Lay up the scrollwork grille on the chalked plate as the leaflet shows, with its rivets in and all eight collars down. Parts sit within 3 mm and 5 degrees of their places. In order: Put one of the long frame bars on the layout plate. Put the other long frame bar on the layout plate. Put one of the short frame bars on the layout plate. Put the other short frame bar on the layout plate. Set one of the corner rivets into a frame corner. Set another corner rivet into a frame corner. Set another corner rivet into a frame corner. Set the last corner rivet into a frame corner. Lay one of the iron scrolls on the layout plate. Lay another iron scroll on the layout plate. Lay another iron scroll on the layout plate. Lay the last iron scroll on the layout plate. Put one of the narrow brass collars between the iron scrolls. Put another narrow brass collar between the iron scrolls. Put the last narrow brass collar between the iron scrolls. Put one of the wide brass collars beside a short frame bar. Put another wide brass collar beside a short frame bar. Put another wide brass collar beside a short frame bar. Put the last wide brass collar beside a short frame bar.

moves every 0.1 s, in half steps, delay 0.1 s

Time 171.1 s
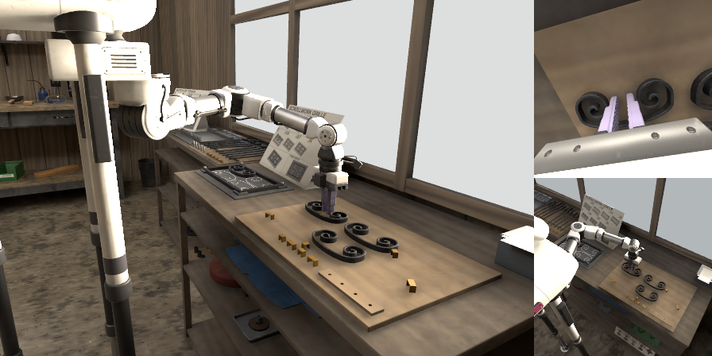C516 R546603517500600501546501411015e474527570

R500502500
hold
hold
hold
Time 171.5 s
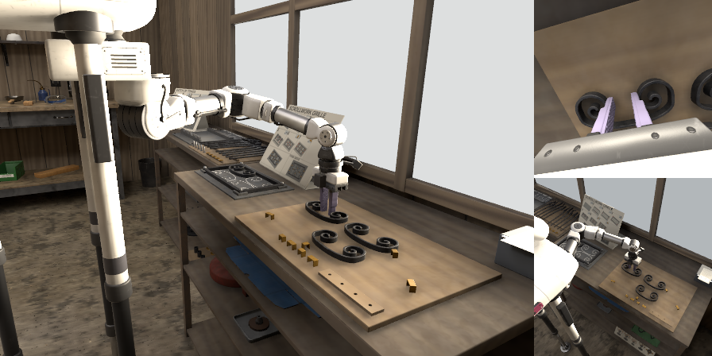C516 R546603517500600501546501411029e474527570

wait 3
R500492500
R498478501
R496458506
R492446515
R477452539
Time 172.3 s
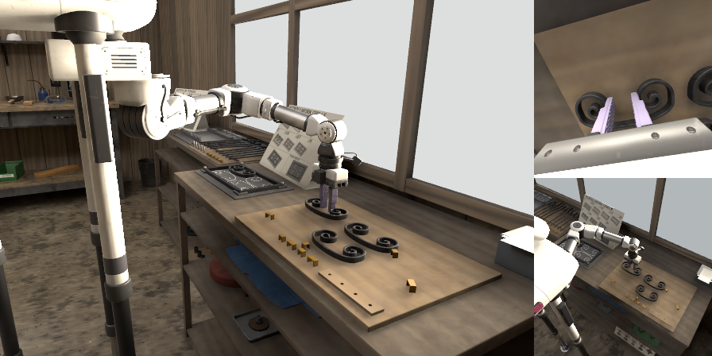C516 R546599518500600501546500411029e473525571

R461466565
R449482585
R445492594
R444496596500498500500
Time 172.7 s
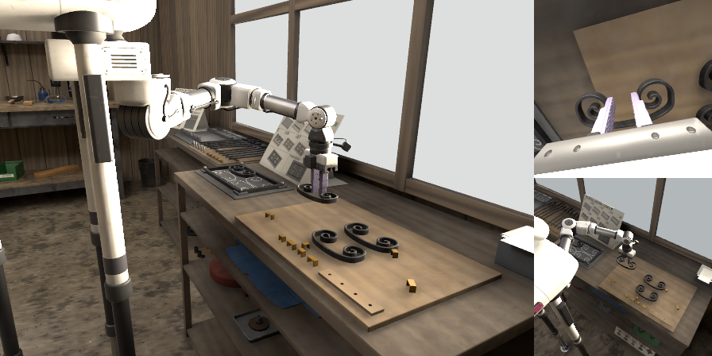C516 R539592530500600501546500411029e461520577

R443496595
R443498595e412502525
R443498595e418508520
R444498596e420502514
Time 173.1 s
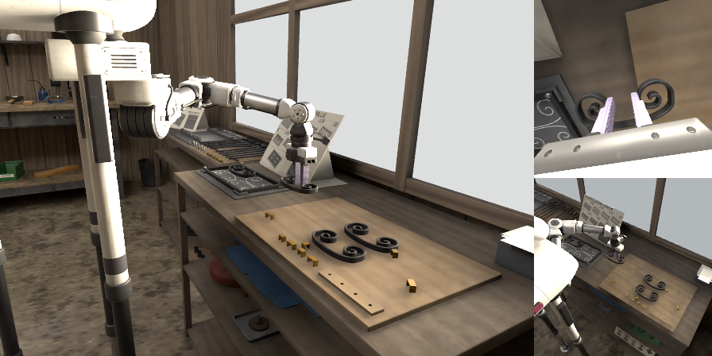C516 R527592550501600501547500412029e442520583

R444498596e421496509
R444500596501498502500e424496505
R444498596e429500503
R444498596
